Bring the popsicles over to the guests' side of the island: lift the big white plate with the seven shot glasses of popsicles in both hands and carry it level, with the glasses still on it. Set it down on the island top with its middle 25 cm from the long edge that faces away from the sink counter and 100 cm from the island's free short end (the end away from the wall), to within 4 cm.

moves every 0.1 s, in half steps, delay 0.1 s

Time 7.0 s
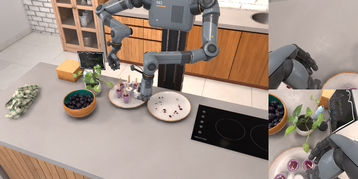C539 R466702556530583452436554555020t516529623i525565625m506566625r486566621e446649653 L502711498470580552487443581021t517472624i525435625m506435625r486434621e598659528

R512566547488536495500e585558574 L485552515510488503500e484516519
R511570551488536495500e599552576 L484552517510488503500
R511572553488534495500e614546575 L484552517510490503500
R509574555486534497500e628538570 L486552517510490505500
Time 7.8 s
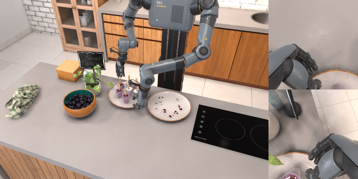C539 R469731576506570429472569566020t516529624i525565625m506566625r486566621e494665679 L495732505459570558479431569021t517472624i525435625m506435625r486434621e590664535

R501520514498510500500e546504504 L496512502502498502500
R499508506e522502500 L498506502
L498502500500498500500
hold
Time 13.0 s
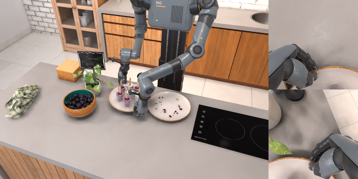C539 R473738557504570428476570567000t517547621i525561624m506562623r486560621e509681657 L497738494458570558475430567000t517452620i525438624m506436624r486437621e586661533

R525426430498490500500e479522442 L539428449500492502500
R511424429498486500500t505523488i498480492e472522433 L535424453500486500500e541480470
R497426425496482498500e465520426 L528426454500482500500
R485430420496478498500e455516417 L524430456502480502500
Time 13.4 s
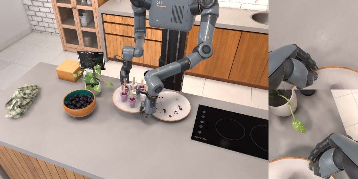C539 R477725543510570429470570565000t517547621i525561624m506562623r486560621e503685644 L506725482453570554470430565000t517452620i525438624m506436624r486437621e595658527

R480436418498476500500e450510411 L522434458502476502500
R474442415498474500500e434500411 L518440459500474500500
R470444413498472500500e430492411 L516444461500474500500t504480489
R466448412498472500500e436486410 L511448465500474502500
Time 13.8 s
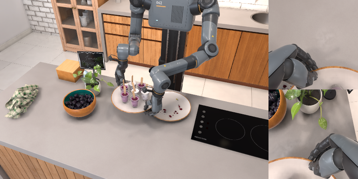C539 R472714526523570432459570558000t517547621i525561625m506562624r486560621e491686626 L512714471444570544458430558000t518452620i525437624m506436624r486437621e598655524

R466452412496472500500e444480410 L507452467500472502500
R466456412496472500500e446472413 L503456468500472500500
R466458410498472500500e440462414 L501456468500474502500
R468460411498474500500e446454413 L497460468500474502500
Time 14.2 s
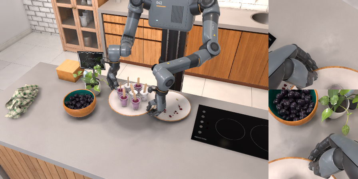C539 R464706508536570438448570549000t517547621i525561625m506562624r486560621e478680608 L514706462436570532447430548000t517452620i525437624m506436624r486437621e598652523

R468462409498474500500e458450412 L495462467500474502500
R470464409498474500500e466444410 L491462467500476502500
R470466409498476500500 L489464467500476502500
R474468413496478500500t505522488i498479491m500490495 L485468468500478502500
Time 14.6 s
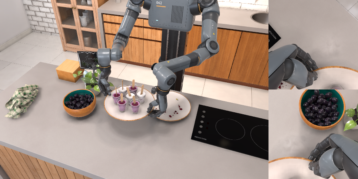C539 R456701489548570447440570538000t517547621i525561625m506562624r486560621e471668589 L514701453431570520440430537000t517452620i525437624m506436624r486437621e594648521

R475470419496480500500 L483470468498482502500
R481472428498484502500 L481470470498484502500
R484474436498488502500 L482474474500486502500
R489478447498490500500 L484478478500490502500
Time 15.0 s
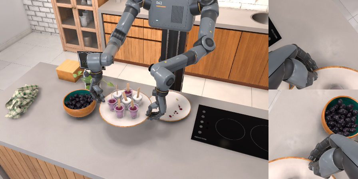C539 R450698472555570453435570530000t517547621i525561625m506562623r486560621e470654573 L512698445429570510435430529000t517452620i525437624m506436624r486437621e586642520

R492480455498492500500 L484478480498492502500t504481490i498520492r500507497
R495482465498494502500 L485480487498494502500
R498482476498496502500 L487482493
R501482486 L490482499500498502500
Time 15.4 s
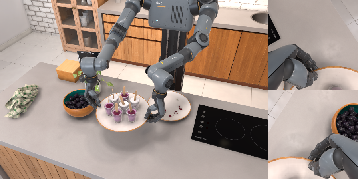C539 R447697464557569456434571526000t517547621i525561625m506562623r486560621e473641563 L510697440429570506433430525000t518452620i525438624m506437624r486438620e578637520

R505482492 L492482503
Rt505521489r501492497
hold
hold
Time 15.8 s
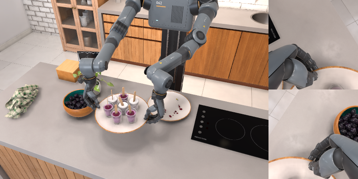C539 R446696462557570456434570526000t517547621i525561625m506561623r486560621e474639561 L510697439429570506433430524000t518452621i525438624m506437624r486438620e577635520

R506488499 L491488505
R506496499e500504498 L491496505e498506500
R508508501e498520500 L493506507e502522498
R508520501e498532500 L493520509e502534500
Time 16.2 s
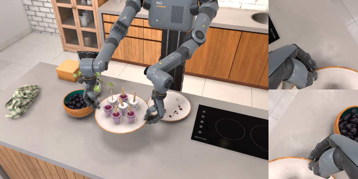C539 R446698462557570456434570525000t518546621i525561625m506561623r486559621e474641561 L510698439429570505433430525000t518452621i525438624m506437624r486438620e576637520

R508528499e502534498 L493528507e496536500
R508536499e505536494 L493538505e490536503
R508536499e505536494 L493536505e492536503
R506530499e502536496 L491528507e496538500
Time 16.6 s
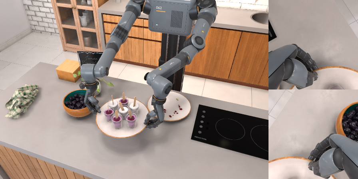C539 R446708462557570456434570526000t518546621i525561625m506561623r486559621e474649561 L510708439429570505433430524000t518452621i525438624m506437624r486438620e575646521

R506528501e500538498 L491528507e498540500
R508528501e500540498 L493528507e496540500
R508528501e500540498 L493528507e496540502
R506528501e500538498 L491528507e498540500
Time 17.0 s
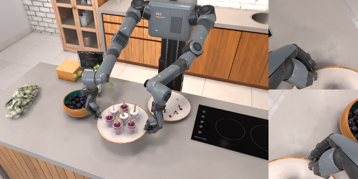C539 R446717462557570456434570525000t518546621i525561625m506561623r486559621e474658561 L510718439429570505433430524000t518452621i525438624m506437624r486438620e575655521

R506528501e500538498 L491530507e498540500
R506526499498500500500e500540498 L491526507t503482490m500510495r500505498e500540500
R508528501t504520490r501492496e500540498 L493526507e500542500
R508526501e500538498 L493526507e498538500
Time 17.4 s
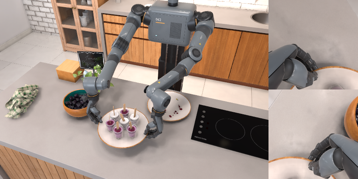C539 R446727462557570456434570525000t518546621i525561625m506561623r486559621e474668561 L510727439429570505433430524000t518452620i525438624m506437623r486438620e576665521

R508524501e500536498 L493524507e498536500
R506524499e500536498 L491524507e496536500
R506526499r500494497e500538498 L491526507e498538500
R506528499e500538498 L491528505e498540500
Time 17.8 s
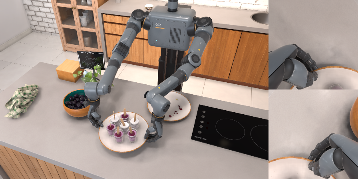C539 R446735462557570456434570525000t517546621i525561625m506561623r486559620e474677561 L510736439429570505433430524000t517453620i525438624m506437623r486438620e575673521

R508524499e498542500 L491524505e502542498
R508516501e496542502 L493516507e506542497
R508504501e498526502 L493504507e504526498
Re500506498 Le500506500
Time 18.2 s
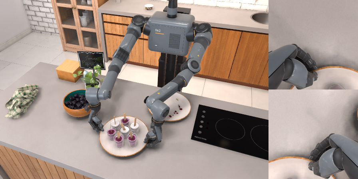C539 R446743462557570457434570526000t517546621i525561625m506561623r486559620e474685561 L510744439429570506433430524000t517452620i525438624m506437623r486438620e577682520

hold
hold
hold
Lt503482491i498521491
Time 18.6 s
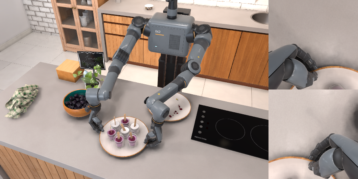C539 R446743462557570456434570525000t517546621i525561625m506561623r486559620e474685561 L510744439428570505433430524000t517452620i525438624m506437623r486438620e576682520

R506488499 L491488505
R506492499 L491494505
R508494499 L493498507
R508496501 L493500507
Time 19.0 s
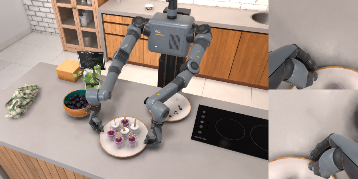C539 R446744462557570456434570525000t517546621i525561625m506561623r486560620e474685561 L510745439429570505433430524000t517453621i525438624m506437623r486438620e575681521

R508496501 L493498505
hold
hold
Rt504519491r500494498 Lt504482491i498519492m500509496
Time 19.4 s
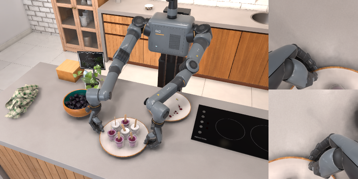C539 R446744463557570456433570525000t517546621i525561624m506561623r486560620e474685561 L510745439429570505433430525000t517453621i525438624m506438623r486438620e574681521

R504496498t502509496i499490496m500495498r500497499 L493498505t502491496i499509497m500504498r500502499
R502494500t500499500i500501500m500501500r500501500 L498496504t500501500i500499500m500499500r500499500
R500494500 L500496502
R496494502 L504496502
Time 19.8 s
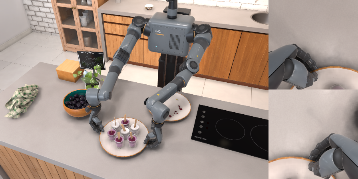C539 R446744463557569456434571525002t517545622i525563625m506562623r486561621e474685561 L510745439428569505434430525002t517454621i525436624m506436623r486436620e575681521

R491492505t500499500i500499500m500501500r500500499 L508494501t500501500i500501500m500499500r500499500
R487490507i500499500 L512494499i500501500
R487486511t500490501i501506500m500507500r499506500 L518486498t500511501i501494500m500493500r499493500
R487478511t500490501i500503500m500504500r500503500 L520478500t500513501i500497500m500496500r500497500
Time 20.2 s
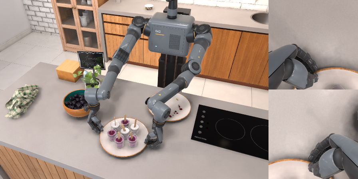C539 R444742464557569456434571525005t517543622i525563625m506564623r486562620e473685562 L512743439428569505434429525005t517457621i525436625m506434624r486434621e579683520

R485458511t500484502i501507500m500509501r499508501 L518458500t500517502i501492500m500491501r499493500
R485434509t500491501i500502500m500503501r500503500 L514434497t500510502i500497500m500496501r500498500
R489414511t500488501i501507500m500508501r499508500 L514412499t500512501i501492500m500492501r499492500
R489398511t500495500i500503500m500503500r500503500 L516398503t500506500i500496500m500496500r500496500
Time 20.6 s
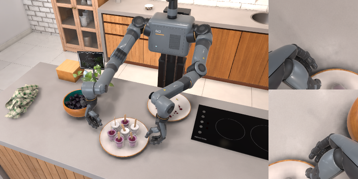C539 R441729466557569456434571525026t517528623i526569625m506572624r485569621e468686565 L515730438428569505434429525029t517473623i526429625m506426625r485428621e586683517

R491394515t500491500i501508500m500508500r499507500 L517394508t500510500i501491500m500491500r499491500e532476483
R494396520t500496500i500503500m500503500r500503500 L517398510t500504500i500496500m500496500r500497500e530472483
R498412522t500492500i501507500m500508500r499508500 L519410514t500509500i501492500m500492500r499492500
R498426522t500488500i501510500m500511500r499511500 L517424516t500512500i501489500m500489500r499489500
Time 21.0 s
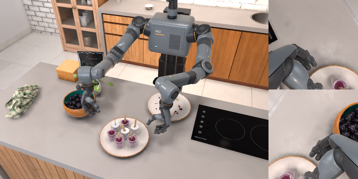C539 R440708470557569456433570525040t517521624i526576625m506579624r485576621e464683566 L519709441428569505434429525045t517481623i526421625m506419625r485421621e593678514

R500448518t500487500i501512500m500513500r499512500 L513448515i501491500m500490500r499490500
R501468514t500490500i501507500m500508500r499507500 L507468511t500508500i500496500m500495500r500496500
R499486506m500501500 L503486506i500501500m500501500r500501500
R500496502m500497500 Lm500504500
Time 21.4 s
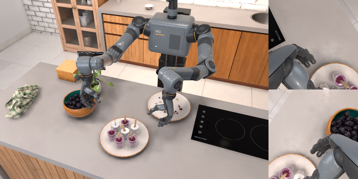C539 R440700473557569456433570525064t517508624i527586625m506590625r484586621e462682567 L521701443428569505434429525064t517492623i527413625m506410625r484412621e596677513

Rm500496500
hold
hold
hold
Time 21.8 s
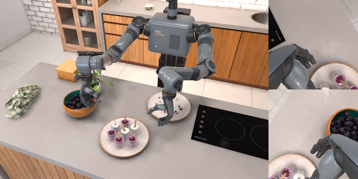C539 R440700473557569456433570525062t517507624i527586625m506586625r484586621e462682567 L521701443428569505434429525063t517493623i527414625m506414625r484413621e596677513

R500500500
hold
hold
L500500500
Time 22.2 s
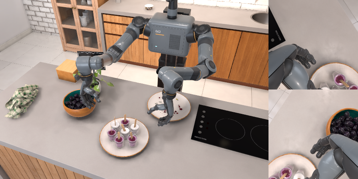C539 R440700473557569456433571525062t517507624i527586625m506586625r484586621e462682567 L521701443428569505434429525063t517493623i527414625m506414625r484413621e596677513

hold
hold
hold
hold
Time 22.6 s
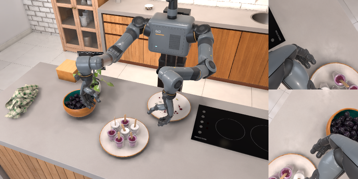C539 R440700473557569456433571525062t517507624i527586625m506586625r484586621e462682567 L521701443428569505434429525063t517493623i527414625m506414625r484413621e596677513

done
